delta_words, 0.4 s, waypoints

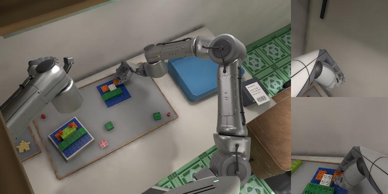R -20 1018 634, -56 75 -36, -46 8 88, 6, tips 16 35 134, 17 65 135, 7 49 68, -11 47 60. L -235 686 489, 8 57 82, 99 0 -10, 0, tips 17 -43 133, 19 -56 135, 7 -47 74, -11 -45 66. Camera 1065, 10 88 47, 99 -12 0

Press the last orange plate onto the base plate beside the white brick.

R left 3 down 8 near 2 tipaway 0 close 6t500505499i501495498m500500501r500500500 L right 0t501497499i500504499m500500500r500501501
